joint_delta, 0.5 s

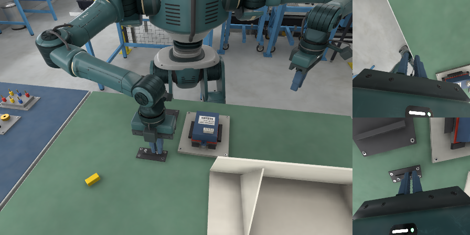R joints 81 34 -93 94 -98 83 -105, 481 -140 879, 1 0 -100, 25 97 0, 8. L joints 89 79 -87 129 -89 92 -90, 334 314 967, 0 0 -100, 64 -77 0, 16. Torso joints 393. Base. Camera 910 -93 1400, -73 2 -68, 6 100 -3

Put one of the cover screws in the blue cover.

R550454533583542566623492 B500500500
